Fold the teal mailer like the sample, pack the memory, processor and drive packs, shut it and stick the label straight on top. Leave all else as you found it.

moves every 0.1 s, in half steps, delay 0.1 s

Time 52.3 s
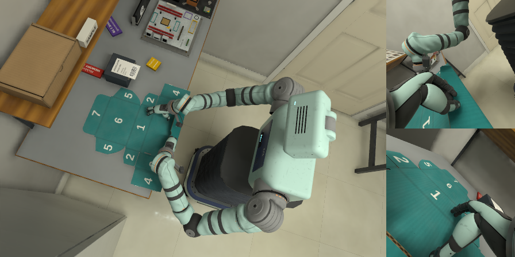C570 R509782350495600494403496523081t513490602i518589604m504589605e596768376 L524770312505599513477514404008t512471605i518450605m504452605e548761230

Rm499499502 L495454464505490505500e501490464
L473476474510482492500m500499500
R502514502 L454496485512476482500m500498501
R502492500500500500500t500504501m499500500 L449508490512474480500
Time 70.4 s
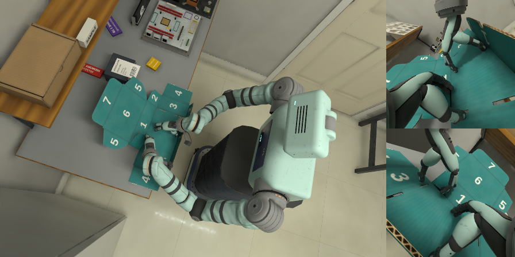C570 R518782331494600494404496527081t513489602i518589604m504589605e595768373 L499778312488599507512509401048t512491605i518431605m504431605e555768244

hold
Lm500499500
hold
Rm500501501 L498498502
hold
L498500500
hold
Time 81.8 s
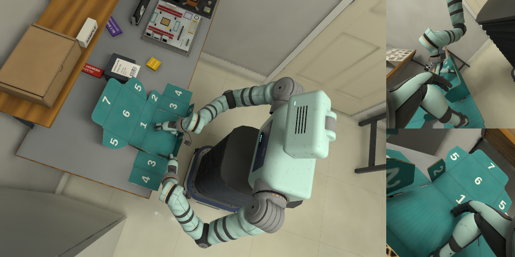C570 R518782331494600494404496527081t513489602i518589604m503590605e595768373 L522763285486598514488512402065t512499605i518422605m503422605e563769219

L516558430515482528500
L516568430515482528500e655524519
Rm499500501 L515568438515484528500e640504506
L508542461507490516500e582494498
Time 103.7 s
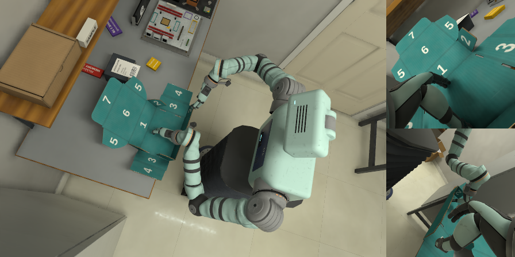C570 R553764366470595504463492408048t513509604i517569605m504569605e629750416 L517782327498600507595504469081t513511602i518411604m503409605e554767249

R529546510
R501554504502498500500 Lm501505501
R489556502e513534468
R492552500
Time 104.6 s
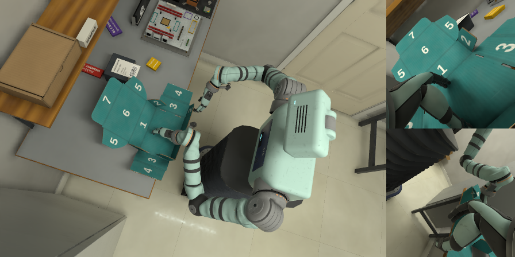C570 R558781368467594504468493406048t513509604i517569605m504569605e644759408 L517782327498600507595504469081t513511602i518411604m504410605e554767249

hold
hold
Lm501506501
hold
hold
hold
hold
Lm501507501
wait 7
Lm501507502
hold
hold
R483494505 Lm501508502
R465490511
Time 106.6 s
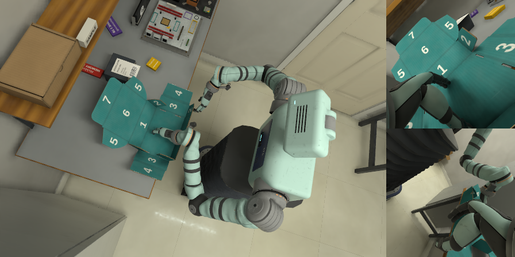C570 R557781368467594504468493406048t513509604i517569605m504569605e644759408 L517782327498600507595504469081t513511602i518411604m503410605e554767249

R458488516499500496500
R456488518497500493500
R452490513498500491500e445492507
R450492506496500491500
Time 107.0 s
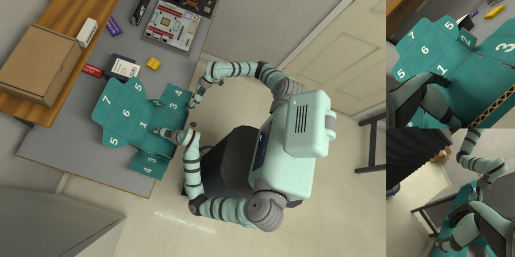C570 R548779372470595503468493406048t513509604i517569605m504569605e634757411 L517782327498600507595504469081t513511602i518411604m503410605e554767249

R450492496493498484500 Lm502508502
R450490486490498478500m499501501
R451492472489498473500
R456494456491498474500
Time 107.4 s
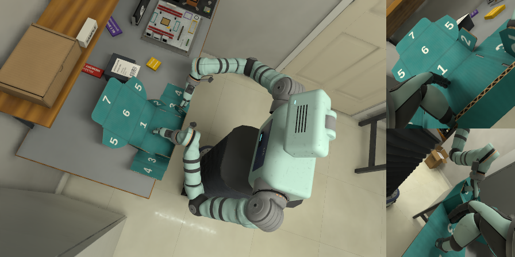C570 R537778370484599497468492405048t513509604i517569605m504569605e619754412 L517782327498600507595504469081t513511602i518411604m503410605e554767249

R466494446493498474500
R479496441495500474500 Lm501508501
R495500442498500481500
R504502448500500488500e475506481
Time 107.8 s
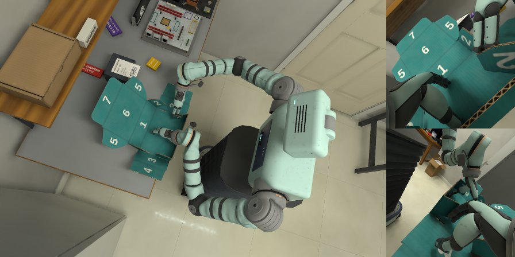C570 R532777358504600492468494406048t513509604i517569605m503570606e602750409 L517782327498600507595504469081t513512602i518411604m504410605e554767249

R511504457500500490500e485508483
R515504466500498492500i501501500e492506490
R510502482
R503500495500500498500
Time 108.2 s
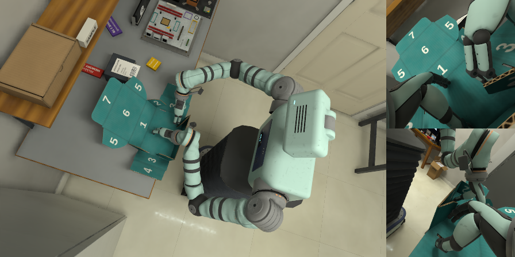C570 R534778350511599492468496405047t513509604i518569605m503570606e598750406 L517782327498600507595504469081t513512602i518411604m504410605e554767249

Ri500502500
hold
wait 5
Ri501501501
hold
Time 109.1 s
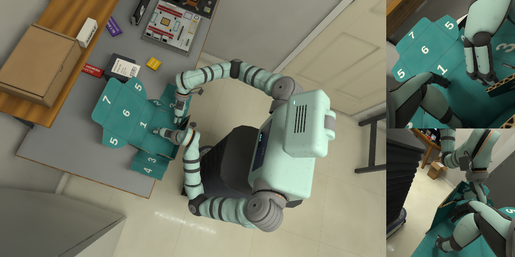C570 R535778349512599492468496405048t513509604i518570605m503570606e598751406 L517782327498600507595504469081t513512602i518411604m504410605e554767249

Lt498494501
hold
Lm501508502
hold
Ri499500499
hold
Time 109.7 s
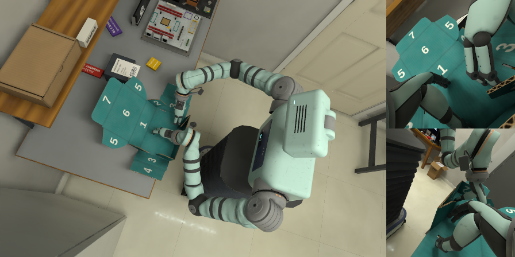C570 R535778349512599492468496405048t513509604i518570606m503570606e598751406 L517782327498600507595504469081t513511602i518411604m504410605e554767249

hold
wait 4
Ri501500500
hold
hold
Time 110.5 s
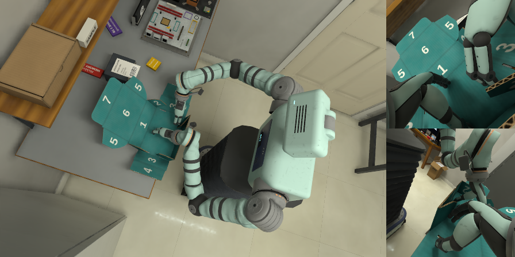C570 R535778349512599492468496405048t513509604i517570605m503570606e598751406 L517782327498600507595504469081t513511602i518411604m504410605e554767249

hold
R500476502502504502500t500497500i500502500m500502499
R501452504501506504500t500492500i500509500m500508499
R503442507501506504500t500487500i500514500m500513499
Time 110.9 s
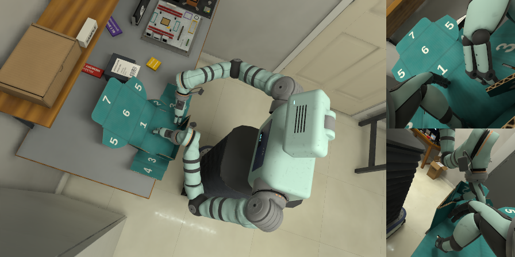C570 R534776350511599493467497406049t513509604i518570605m503570606e598750407 L517782327498600507595504469081t513511602i518411604m504410605e554767249

R500438508501508504500t500484499i500518498m500517500
R492438509498514502500t500487499i500516497 Lm500508501
R486442509490518498500i500509498
R480462508483520494500i500501500e500496502
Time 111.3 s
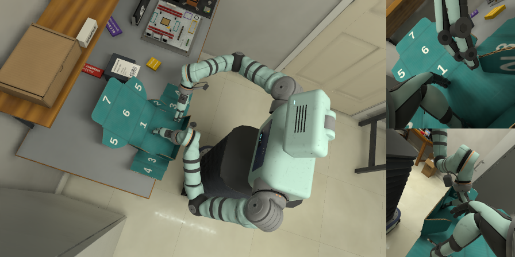C570 R534763351507599492460495409081t513492604i518589604m503587605e597743411 L517782327498600507595504469081t513511602i518411604m503410605e554767249

R476482505477522491500i500497501e504514493
R481494504474522489500i500497501
R485498505474522489500
R487500503474522489500 Lm501508502
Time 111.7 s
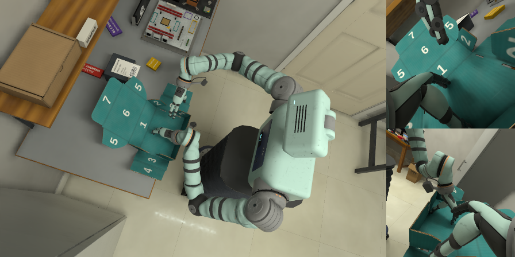C570 R529758353511595472443483420081t513489603i518589604m503589605e599745411 L517782327498600507595504469081t513511602i518411604m503410605e554767249

R491502502474522489500
R493500503474522489500
R493500503474522489500
R493500503475522491500 Lm501509502
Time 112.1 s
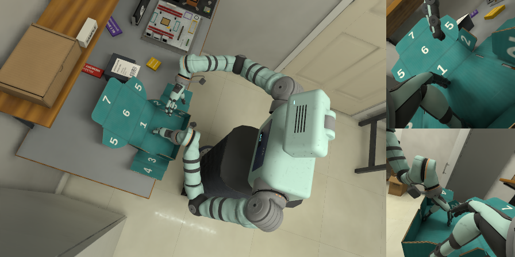C570 R528758353513587453430475433081t513489603i518589604m503589605e603748410 L517782327498600507595504469081t513511602i518411604m503410605e554767249

R494500501475522491500
R496500501474522489500
R495502503474522489500
R496502501474524489500
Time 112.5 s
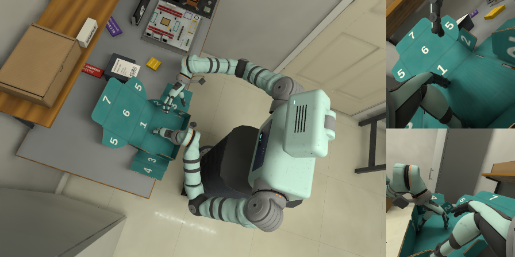C570 R526758353510575435418470452081t513489603i518589604m503589605e608753408 L517782327498600507595504469081t513511602i518411604m503410605e554767249

R496502501474524489500
R496502501474522489500 Lm502509501
R496502501474522489500
R496502501474522489500
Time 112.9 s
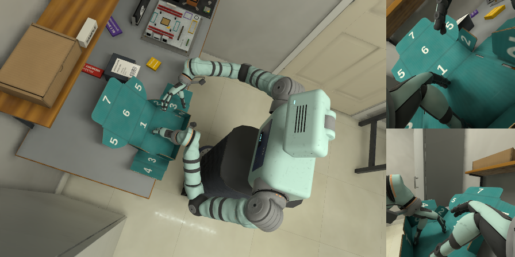C570 R525758353504560420408470474081t513489603i518589604m503589605e614759406 L517782327498600507595504469081t513511602i518411604m503410605e554767249

R498502500474522489500e526528475
R498502500473522491500
R496502499473522491500 Lm500506502
R494502499476522489500 Lm500504502
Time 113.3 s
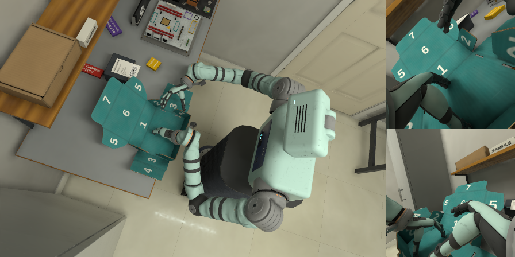C570 R524758354493542409403475496081t513489603i518589604m503589605e620764401 L517782327498600507595504469081t512511602i518411604m504413605e554767249

R494502501476522489500 Lt499495501
R494502501474522489500 Lm500503502
R492502500474522489500 Lm500502501
R486502499474522489500 Lm499501501
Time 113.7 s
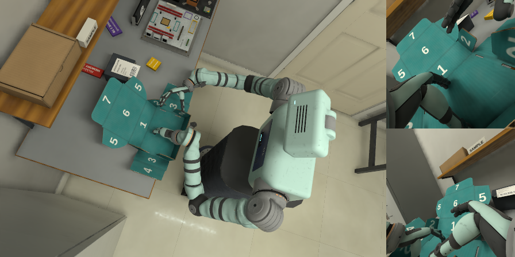C570 R523758354480524405403485517081t513489603i518589604m503589605e625769396 L517782327497600508595505469081t512511602i518411604m504414606e554767249

R480502498476522489500 Lt500495501
R486502497485514493500 Lm499500501
hold
R498498500500500500500 Lm499499501
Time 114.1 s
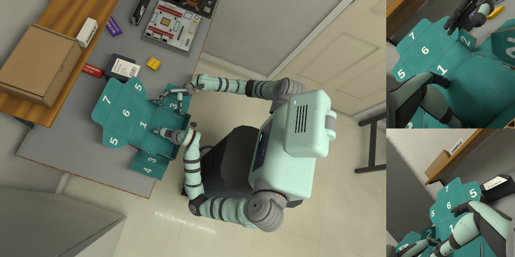C570 R520758354468510406405496532081t513489603i518589604m503589605e627771392 L517782327498600508595505468081t512511602i518411604m504413606e554767249

R498498500
Lm499498501
hold
Lt501496501m499497500
R498498498
Lm499496500
R498500498
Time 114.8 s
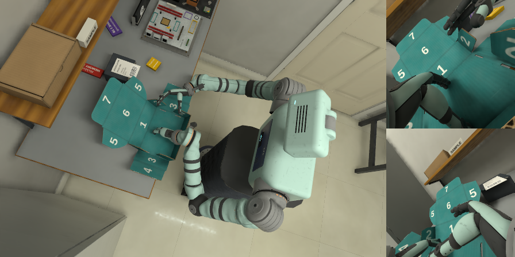C570 R519758354468510406405496532081t513489603i518589604m503589605e627771392 L517782327498600508595505468081t512510602i518411604m504413606e554767249

Lm499495500
hold
Lt502496500m499494499
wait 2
Lt502496501m499497500
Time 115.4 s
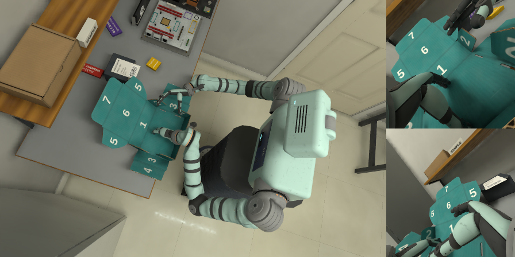C570 R519759354468510406405496532081t513489603i518589604m503589605e627771392 L517782327498600507595504468081t512510602i518411604m503410605e554767249

hold
hold
hold
Lm500498500
Lm500499500
Lt502496501
Lm500500501
hold
Lm500500501
Lm500501501
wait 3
Lm500502501
Lt502496501
R494502501498500498500
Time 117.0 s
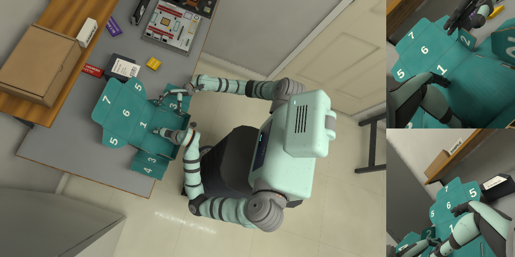C570 R519759354468510406405496532081t513489603i518589604m503589605e627771392 L517782327498600507595504468081t513511602i518411604m503409605e554767249

R483512505498500491500 Lm500503501
R481518504497500487500
R487514503495500485500
R500508500497500487500 Lm500503501
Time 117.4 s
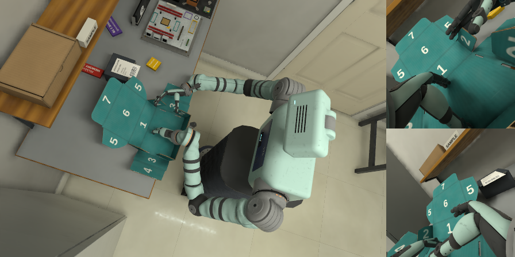C570 R516762355469510406405505532081t513489603i518589604m505589605e624770393 L517782327498600507595504468081t513511602i518411604m503409605e554767249

R513508495
R522510490499500496500
R525510489m497500500 Lm500504501
R525510489m495500500
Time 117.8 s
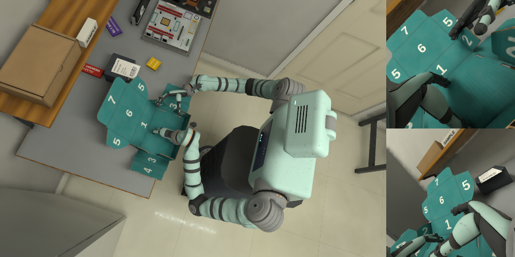C570 R520762353469511406406507532081t513489603i518589604m508590605e626770394 L517782327498600507595504468081t513510602i518411604m503409605e554767249

R522512490m494500500 Lt502496501
R516514493499500504500m493500500 Lm500505501
R509520496503500517500
R503520496504498519500m493501500
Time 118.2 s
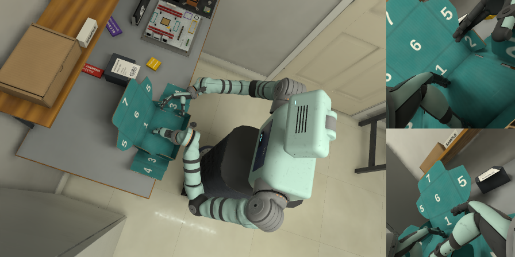C570 R524764352468511406406502533081t513489603i518589604m507589605e632771392 L517782327499600507595504468081t513510602i518411604m503409605e554767249

R500514498502498509500 Lm500506501
hold
Rm493501500
Rm492501500 Lm500507501
Rt497500500
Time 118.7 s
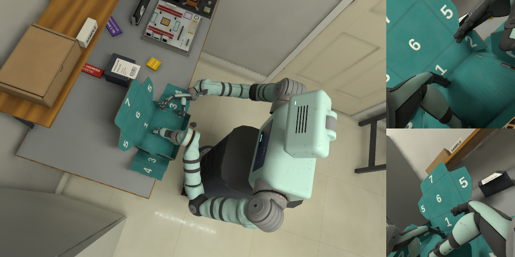C570 R525765352467511406406493532081t515490603i518589604m506589605e633774388 L517782327499600507595504468081t513510602i518411604m504409605e554767249

Rt497502500i500494501m494498500
R496508499496500497500t498507501i500488501m497493500 Lm499507501
R496510499t499512501i500485501m498489500
R496510499t499512501i500487501m498489500 Lm499507502
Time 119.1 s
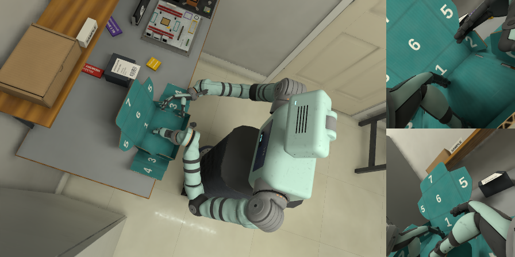C570 R525766352467511406406493532081t513491604i518583605m506586606e633774388 L517782327499600507595503468081t513510602i518411604m504409605e554767249

R496510499i500487500m497489499 Lm500507502
Rt500505499i500488500m496489500
R498510500498498498500t499503498i500489500m496488500 Lm500508502
Rt497506499i500488500m497488500
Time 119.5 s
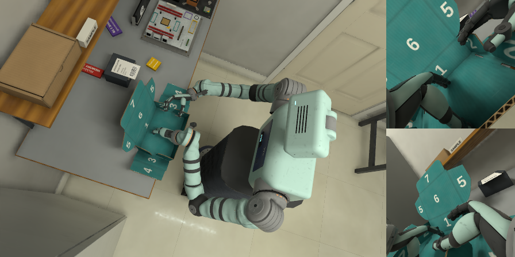C570 R525766352467511406406493532048t516506605i518565605m506569605e633774388 L517782327498600507595504468081t513510602i518411604m504410605e554767249

R498510500t496509500i500494500m497488500
R498510500t496511500i500494500m498495500
R498510500498500500500t496511500m499496500
Rt497505499i500494499m499498500
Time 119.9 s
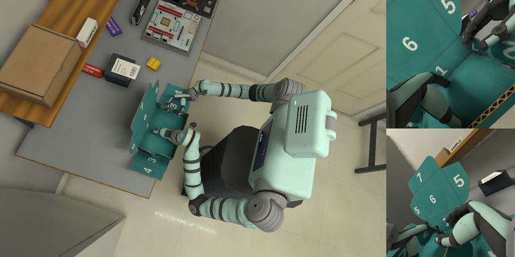C570 R525767352468511406405493532027t517516605i518556606m504555605e633774387 L517782327498600507595504468081t513510602i518411604m504410605e554767249

R498508502t498518494i499487495m499494497 Lt501496501m499508501
R498508502t500528488i499480492m499491496
R498508500t500521491i499487494m499494497
R498508500t500508497i500497498m499500500
